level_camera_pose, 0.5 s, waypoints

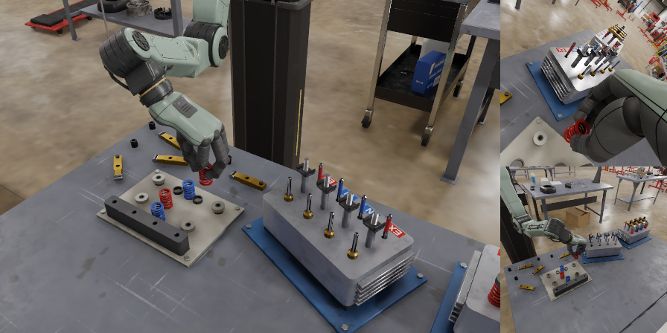R -97 546 713, 3 100 -1, 90 -3 -43, 19, tips 20 37 148, 31 75 150, 8 75 150, -13 50 70. Base. Camera 703, 0 61 79, 100 1 0
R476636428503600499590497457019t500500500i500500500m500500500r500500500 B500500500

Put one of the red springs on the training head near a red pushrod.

R501626422503600497570496428004t502513497i499494498m500494498r500501498
